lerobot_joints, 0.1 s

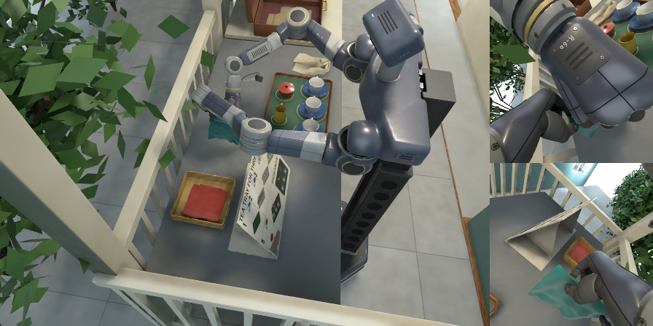R joints 26 96 -110 68 140 -61 -74, 515 -61 198, -2 -2 -100, -17 99 -2, 0, tips 15 40 123, 16 55 125, 7 45 63, -10 43 56, -22 42 51. L joints -1 92 -109 36 131 -59 -56, 622 -61 198, 3 10 -99, -15 98 10, 0, tips 16 -39 123, 17 -54 124, 7 -45 62, -10 -43 56, -22 -42 51. Torso joints 635. Base. Camera 260 861 1270, 13 -56 -82, -97 -23 0
{"right_j1.pos": 25.7, "right_j2.pos": 96.5, "right_j3.pos": -109.9, "right_j4.pos": 68.1, "right_j5.pos": 139.6, "right_j6.pos": -60.9, "right_j7.pos": -74.0, "right_grip.pos": 0, "right_thumb_x.pos": 15.0, "right_thumb_y.pos": 40.3, "right_thumb_z.pos": 123.3, "right_index_x.pos": 16.2, "right_index_y.pos": 55.4, "right_index_z.pos": 124.6, "right_middle_x.pos": 6.9, "right_middle_y.pos": 44.7, "right_middle_z.pos": 63.4, "right_ring_x.pos": -10.1, "right_ring_y.pos": 43.2, "right_ring_z.pos": 55.8, "right_little_x.pos": -21.9, "right_little_y.pos": 41.8, "right_little_z.pos": 51.0, "left_j1.pos": -1.0, "left_j2.pos": 91.7, "left_j3.pos": -108.6, "left_j4.pos": 35.5, "left_j5.pos": 131.2, "left_j6.pos": -58.7, "left_j7.pos": -56.5, "left_grip.pos": 0, "left_thumb_x.pos": 15.5, "left_thumb_y.pos": -38.6, "left_thumb_z.pos": 123.1, "left_index_x.pos": 16.6, "left_index_y.pos": -54.2, "left_index_z.pos": 124.3, "left_middle_x.pos": 6.7, "left_middle_y.pos": -44.7, "left_middle_z.pos": 62.2, "left_ring_x.pos": -9.8, "left_ring_y.pos": -42.9, "left_ring_z.pos": 56.2, "left_little_x.pos": -21.7, "left_little_y.pos": -42.2, "left_little_z.pos": 50.7, "t1.pos": 634.5, "forward.pos": 0.0, "left.pos": 0.0, "turn_left.pos": 0.0}

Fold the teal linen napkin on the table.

{"right_j1.pos": 26.5, "right_j2.pos": 96.6, "right_j3.pos": -109.8, "right_j4.pos": 69.0, "right_j5.pos": 139.6, "right_j6.pos": -60.7, "right_j7.pos": -74.3, "right_grip.pos": 0, "right_thumb_x.pos": 16.0, "right_thumb_y.pos": 47.7, "right_thumb_z.pos": 120.6, "right_index_x.pos": 17.2, "right_index_y.pos": 48.1, "right_index_z.pos": 122.0, "right_middle_x.pos": 6.9, "right_middle_y.pos": 44.7, "right_middle_z.pos": 63.2, "right_ring_x.pos": -10.3, "right_ring_y.pos": 43.5, "right_ring_z.pos": 55.6, "right_little_x.pos": -21.5, "right_little_y.pos": 41.8, "right_little_z.pos": 51.0, "left_j1.pos": -1.2, "left_j2.pos": 91.8, "left_j3.pos": -108.8, "left_j4.pos": 35.8, "left_j5.pos": 131.1, "left_j6.pos": -58.4, "left_j7.pos": -55.9, "left_grip.pos": 1, "left_thumb_x.pos": 15.7, "left_thumb_y.pos": -44.9, "left_thumb_z.pos": 121.0, "left_index_x.pos": 17.5, "left_index_y.pos": -48.2, "left_index_z.pos": 122.2, "left_middle_x.pos": 6.6, "left_middle_y.pos": -44.6, "left_middle_z.pos": 63.1, "left_ring_x.pos": -9.9, "left_ring_y.pos": -42.8, "left_ring_z.pos": 55.4, "left_little_x.pos": -21.4, "left_little_y.pos": -42.2, "left_little_z.pos": 50.6, "t1.pos": 634.5, "forward.pos": 11.0, "left.pos": 49.5, "turn_left.pos": 0.8}
